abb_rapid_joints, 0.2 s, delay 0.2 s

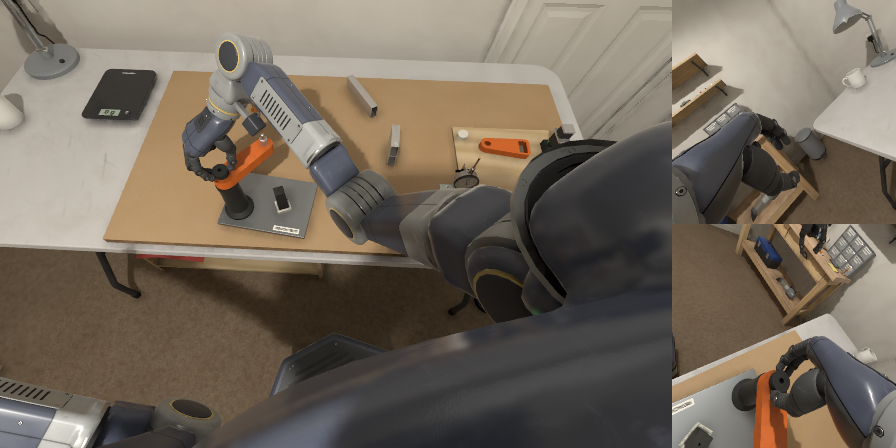R joints -8 49 -6 58 40 -94 -68, 555 3 171, 0 0 -100, 3 100 0, 27, tips 15 26 125, 24 68 125, 6 68 126, -10 43 56, -22 42 51. L joints -3 11 46 112 5 -53 -13, 471 486 231, 42 29 -86, -71 -50 -51, 40, tips 15 -19 125, 24 -74 125, 6 -74 126, -10 -40 66, -21 -39 59. Torso joints 620. Base. Head -27 63. Camera 90 -28 708, 40 -21 -89, -46 -89 0
T_ROB_R: MoveAbsJ [-8.5,48.7,-6.0,58.1,40.3,-93.9,-68.2], vmax, fine, tool0;
T_ROB_R: g_MoveTo 27.4;
T_ROB_R: Set_thumb [15.0,25.6,124.5];
T_ROB_R: Set_index [24.2,68.0,125.3];
T_ROB_R: Set_middle [6.3,68.2,125.6];
T_ROB_R: Set_ring [-9.8,42.9,56.2];
T_ROB_R: Set_little [-22.0,42.0,51.4];
T_ROB_L: MoveAbsJ [-2.5,11.1,45.7,111.5,4.9,-52.7,-13.1], vmax, fine, tool0;
T_ROB_L: g_MoveTo 40.1;
T_ROB_L: Set_thumb [15.2,-18.9,124.8];
T_ROB_L: Set_index [23.7,-73.9,125.0];
T_ROB_L: Set_middle [6.3,-74.2,125.8];
T_ROB_L: Set_ring [-9.9,-40.2,66.1];
T_ROB_L: Set_little [-21.1,-39.4,59.5];
Set_torso [620.1];
Set_base [0.0,0.0,0.0];
Set_head [-27.2,63.0];

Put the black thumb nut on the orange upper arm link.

T_ROB_R: MoveAbsJ [-8.4,48.2,-6.0,57.9,40.3,-93.4,-68.6], vmax, fine, tool0;
T_ROB_R: g_MoveTo 13.1;
T_ROB_R: Set_thumb [15.9,30.4,123.4];
T_ROB_R: Set_index [23.3,66.5,124.9];
T_ROB_R: Set_middle [6.3,65.6,124.5];
T_ROB_R: Set_ring [-9.8,41.7,59.8];
T_ROB_R: Set_little [-20.9,40.9,54.0];
T_ROB_L: g_MoveTo 40.6;
T_ROB_L: Set_thumb [15.3,-19.6,124.8];
T_ROB_L: Set_middle [6.3,-74.3,125.8];
T_ROB_L: Set_ring [-10.0,-40.4,65.7];
T_ROB_L: Set_little [-21.6,-39.3,58.9];
Set_base [0.1,0.0,0.0];
